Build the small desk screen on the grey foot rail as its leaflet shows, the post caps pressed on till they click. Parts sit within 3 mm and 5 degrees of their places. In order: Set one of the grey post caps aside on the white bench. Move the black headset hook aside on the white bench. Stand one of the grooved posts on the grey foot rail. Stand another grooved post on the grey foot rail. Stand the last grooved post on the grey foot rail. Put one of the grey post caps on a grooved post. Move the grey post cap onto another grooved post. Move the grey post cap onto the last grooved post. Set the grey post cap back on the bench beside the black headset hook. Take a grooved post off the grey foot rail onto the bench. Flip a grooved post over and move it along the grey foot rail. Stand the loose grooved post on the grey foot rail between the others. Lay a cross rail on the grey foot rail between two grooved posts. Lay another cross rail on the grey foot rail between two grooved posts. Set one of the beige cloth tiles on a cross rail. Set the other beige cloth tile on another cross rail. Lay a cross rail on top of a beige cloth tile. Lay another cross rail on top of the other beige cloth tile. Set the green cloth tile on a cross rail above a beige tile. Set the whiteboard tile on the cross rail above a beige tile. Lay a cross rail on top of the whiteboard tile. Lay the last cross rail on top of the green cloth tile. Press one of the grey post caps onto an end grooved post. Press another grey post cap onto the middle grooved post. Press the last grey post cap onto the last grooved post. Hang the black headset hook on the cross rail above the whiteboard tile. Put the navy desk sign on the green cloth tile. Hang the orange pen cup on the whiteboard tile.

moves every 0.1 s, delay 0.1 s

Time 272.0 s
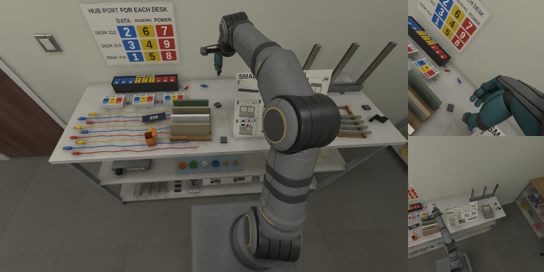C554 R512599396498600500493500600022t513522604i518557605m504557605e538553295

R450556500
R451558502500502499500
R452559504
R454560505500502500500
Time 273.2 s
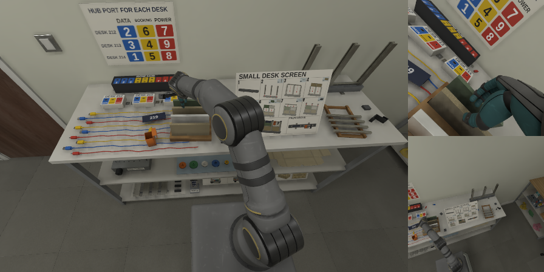C554 R479640398500600500498500600022t513522604i518557605m504557605e520568308

hold
R501511501500501501500
R501522501
R501531501
R500534501
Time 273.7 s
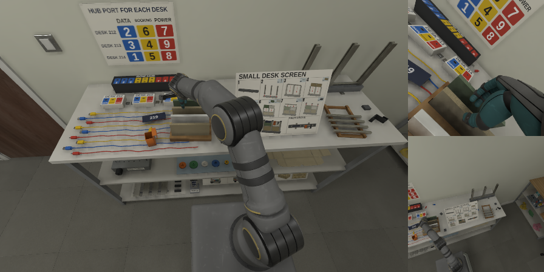C554 R478642398500600500498500600022t513522604i518557605m504557605e520568309

R501535500
R501534500501500500500
R501531500
R501526500
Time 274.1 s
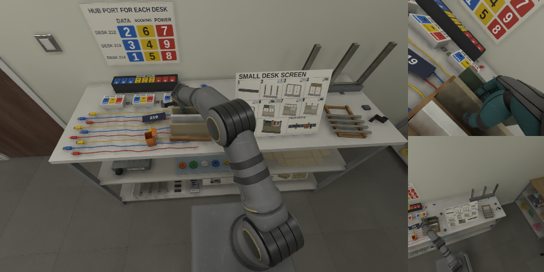C554 R478654399500600500498500600022t513522604i518557605m504557605e516573311

R501521500
R501517500
R501512500
hold
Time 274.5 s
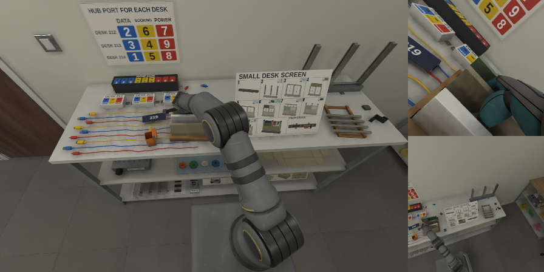C554 R479661399500600500498500600022t513522604i518557605m504557605e515576312

hold
Rt500502500i500497500m500498500
Rt500505500i500495500m500495500
Ri500495500
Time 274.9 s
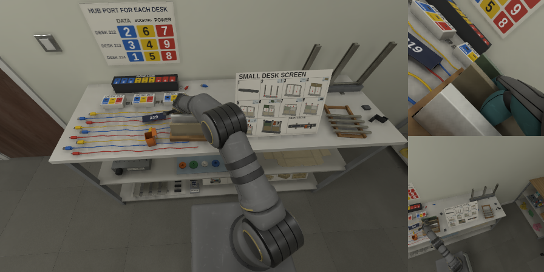C554 R478662399500600500498500600020t513523604i518556605m504556605e514576312

Ri500495500m500495500
Rt500503500i500495500m500495500
Rt500503500i500495500m500495500
Rt500503500i500499500m499500500
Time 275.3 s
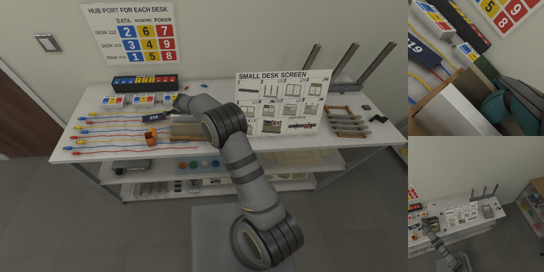C554 R478662399500600500498499600011t513527604i518550606m504550606e514576312

Rt500501500i500498499m500499499
Rt500505498i499495498m500498498
Rt500507498i499493498m500496499
hold
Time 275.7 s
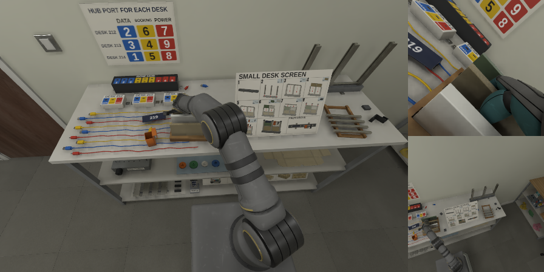C554 R478662399500600500498500600009t513528604i518549605m503550605e514576312

hold
R501487500t501507498
R501474500
R501461500m501497498
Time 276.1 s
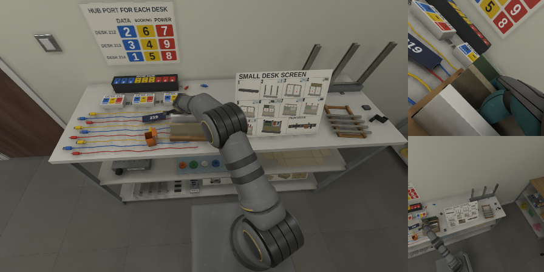C554 R479660399500600500498500600008t513528604i517549606m503549606e515575312

R501455500
R501453500
R501452500e514484493
R502452499
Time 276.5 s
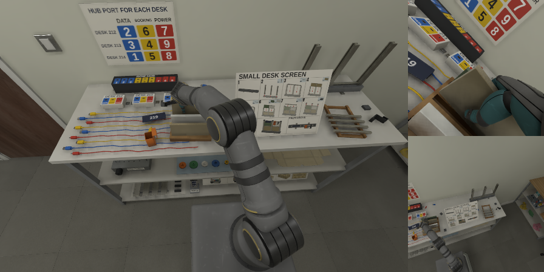C554 R478646399500600501498499600008t513528604i517548606m504549605e518570309

R504450499
R511445498502500500500
R518439497503500501500
R526434497505500501500
